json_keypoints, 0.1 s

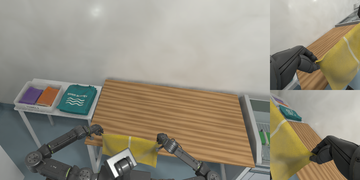R 448 -193 305, 18 13 -97, 92 33 22, 2, tips 12 28 105, 18 42 105, 3 43 106, -10 38 103, -23 40 92. L 450 209 302, 8 -36 -93, -92 33 -21, 1, tips 12 -32 105, 18 -48 106, 3 -43 105, -11 -40 103, -23 -42 92. Base. Camera -384 -98 1651, 69 7 -72, 13 -99 3
{"right": {"points": [426.5, -209.4, 421.6, 438.2, -196.8, 302.3, 458.1, -189.7, 307.0], "thumb": [12.0, 28.0, 105.3], "index": [17.6, 41.7, 105.3], "middle": [3.3, 42.8, 105.7], "ring": [-10.5, 38.2, 102.5], "little": [-22.8, 40.3, 92.0]}, "left": {"points": [440.5, 252.3, 413.2, 441.0, 212.9, 299.4, 459.9, 206.0, 303.8], "thumb": [12.5, -32.3, 104.6], "index": [17.7, -47.6, 105.6], "middle": [3.3, -43.5, 104.9], "ring": [-10.9, -39.9, 102.5], "little": [-23.5, -41.7, 91.7]}, "base": [0.0, 0.0, 0.000]}

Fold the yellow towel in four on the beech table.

{"right": {"points": [427.5, -209.2, 416.9, 439.8, -196.4, 297.8, 458.2, -189.8, 302.1], "thumb": [12.5, 32.2, 104.3], "index": [17.3, 39.1, 104.2], "middle": [3.3, 42.1, 105.1], "little": [-22.9, 40.2, 92.0]}, "left": {"points": [441.5, 252.6, 408.5, 442.2, 213.1, 294.8, 460.8, 206.3, 299.0], "thumb": [12.6, -33.3, 104.2], "index": [17.4, -46.2, 104.6], "middle": [3.3, -43.4, 104.9], "little": [-23.4, -41.7, 91.7]}, "base": [-0.1, 0.0, 0.000]}
